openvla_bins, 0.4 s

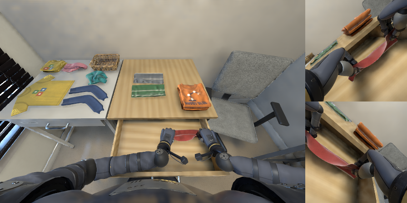R 288 212 667, 0 28 96, -6 -96 28, 0, tips 15 36 125, 20 50 125, 4 50 127, -12 47 122, -28 49 110. L 119 218 668, 21 32 92, -28 92 -26, 0, tips 12 -37 126, 17 -51 125, 4 -51 126, -13 -47 122, -28 -49 110. Base. Head 0 52. Camera 1406, 0 -61 -79

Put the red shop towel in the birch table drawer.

128 136 128 133 128 128 0 128 128 128 128 128 128 128 128 128 128 128 128 128 128 128 128 136 128 132 129 127 1 128 128 128 128 128 128 128 128 128 128 128 128 128 128 128 128 128 128 128 128
